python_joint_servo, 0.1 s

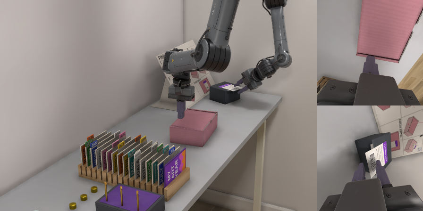R joints -15 48 -86 70 68 -30 -3, 125 -474 863, 67 -38 -64, 56 -32 77, 30. L joints 6 18 -51 88 -50 -71 7, 276 54 903, 3 0 -100, -100 6 -3, 0. Torso joints 786. Base. Camera -181 1647 1552, 31 -89 -34, -95 -32 -3
right.servo_j([-0.266, 0.844, -1.506, 1.228, 1.191, -0.525, -0.049])
right.gripper.move(0.030)
left.servo_j([0.113, 0.306, -0.898, 1.538, -0.878, -1.232, 0.125])
left.gripper.move(0.000)
torso.move(0.786)
base.move(0.000, 0.000, 0.000)

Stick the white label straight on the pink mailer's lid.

right.servo_j([-0.257, 0.863, -1.500, 1.252, 1.179, -0.530, -0.051])
right.gripper.move(0.007)
